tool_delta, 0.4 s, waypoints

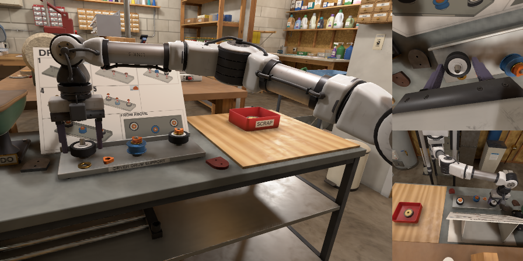R -267 256 554, 0 100 0, 91 0 41, 66. Base. Camera 1105, 2 35 94, 100 -4 0

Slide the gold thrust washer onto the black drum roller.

R488500500500500500501 B500500500
